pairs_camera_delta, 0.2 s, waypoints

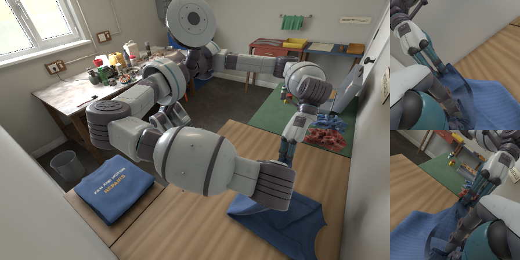R 246 199 593, 18 74 64, 57 -61 55, 0, tips 23 53 151, 32 69 155, 6 67 153. L 356 95 709, 8 83 55, 60 -48 64, 0, tips 24 -53 151, 31 -73 155, 6 -64 152. Base. Camera 797, -8 -77 -63

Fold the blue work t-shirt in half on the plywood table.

R: position x=+23 y=+20 z=-3 rotation rx=-0.3 ry=+0.2 rz=-0.1 thumb thumb_x=+3 thumb_y=+25 thumb_z=-11 index index_x=-4 index_y=-21 index_z=-10 middle middle_x=+0 middle_y=-8 middle_z=-4 | L: position x=+23 y=+20 z=-4 rotation rx=-0.3 ry=+0.4 rz=-0.4 thumb thumb_x=+1 thumb_y=-24 thumb_z=-11 index index_x=-1 index_y=+22 index_z=-9 middle middle_x=+0 middle_y=+5 middle_z=-2 | base forward=+0 left=+0 turn_left=+0.0
